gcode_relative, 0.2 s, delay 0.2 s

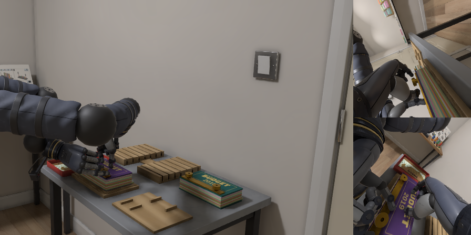R 509 -37 70, 1 1 -100, -16 99 0, 26, tips 15 19 124, 15 76 126, 7 43 75, -10 40 66, -21 39 59. L 468 -112 73, 94 -4 -34, 4 100 -1, 24, tips 15 -20 124, 15 -74 125, 6 -44 74, -10 -40 66, -21 -39 59. Base. Camera 103 -1150 482, 50 84 -21, 86 -51 4

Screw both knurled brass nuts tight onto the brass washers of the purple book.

T1 G91 G1 X0.0 Y0.0 Z0.0 A0.0 B0.0 C0.0 S27.7
T2 G91 G1 X0.0 Y0.0 Z0.0 A0.0 B0.0 C0.0 S13.1
T2 M100 (thumb) -0.3 -3.3 0.4
T2 M100 (index) -0.4 2.4 0.5
